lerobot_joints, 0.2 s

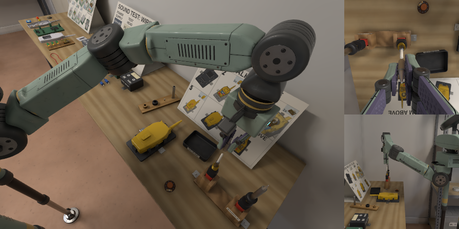R joints 17 116 84 65 69 106 104, 581 -466 1047, 0 0 -100, 17 99 0, 9. Torso joints 603. Base. Camera 299 -490 1407, 54 39 -75, 64 -76 6
{"j1.pos": 16.9, "j2.pos": 115.7, "j3.pos": 83.6, "j4.pos": 64.7, "j5.pos": 68.8, "j6.pos": 106.1, "j7.pos": 103.7, "grip.pos": 7, "t1.pos": 603.1, "forward.pos": 0.0, "left.pos": 0.0, "turn_left.pos": 0.0}

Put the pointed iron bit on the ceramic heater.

{"j1.pos": 16.3, "j2.pos": 114.9, "j3.pos": 83.8, "j4.pos": 66.2, "j5.pos": 69.1, "j6.pos": 105.1, "j7.pos": 103.1, "grip.pos": 0, "t1.pos": 603.0, "forward.pos": 0.0, "left.pos": 0.0, "turn_left.pos": 0.0}
